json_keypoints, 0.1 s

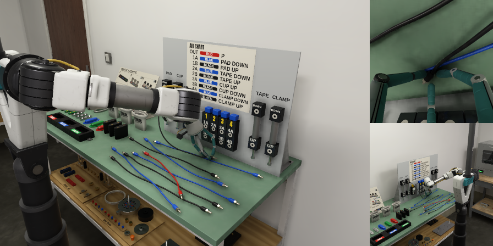R 699 -224 18, 34 -31 -89, 78 62 8, 23, tips 0 -17 200, 15 9 200, -15 9 200. Base. Camera -223 -933 668, 67 63 -38, 69 -72 1
{"arm": {"points": [658.7, -186.5, 124.5, 682.5, -236.7, 16.0, 715.9, -210.4, 19.6], "thumb": [0.0, -17.5, 199.7], "index": [15.3, 9.3, 199.6], "middle": [-15.3, 9.0, 199.7]}, "base": [0.0, 0.0, 0.000]}

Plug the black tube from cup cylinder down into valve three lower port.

{"arm": {"points": [658.1, -187.7, 118.6, 686.3, -235.9, 11.0, 713.1, -214.8, 14.0], "thumb": [0.0, -11.5, 199.7], "index": [11.3, 6.3, 199.6], "middle": [-10.3, 6.0, 199.7]}, "base": [0.0, -0.1, 0.000]}
